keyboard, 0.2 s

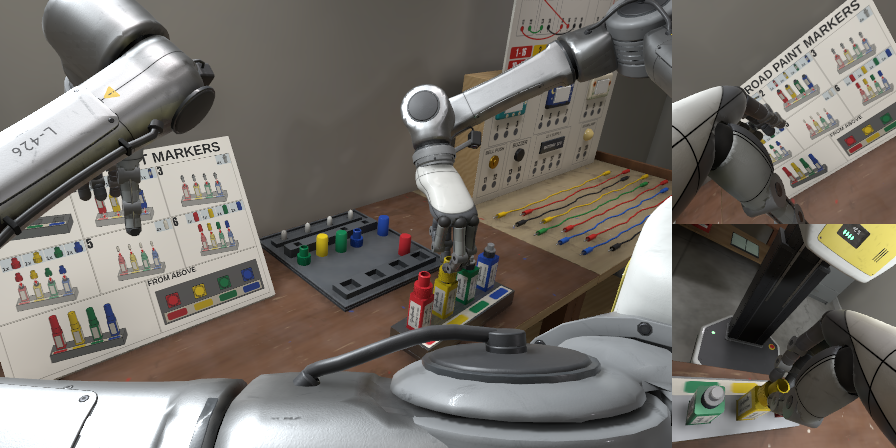R 190 395 688, 0 100 1, 22 1 -98, 9, tips 16 38 134, 26 63 135, 8 64 134, -11 47 60. L -250 255 558, 0 100 0, 61 0 -79, 104, tips 9 10 133, 25 -112 135, 7 -113 135, -11 -113 131. Base. Camera 530, 1 44 90, 100 -3 0

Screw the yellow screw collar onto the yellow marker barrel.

R> r1 w1 e23 x9
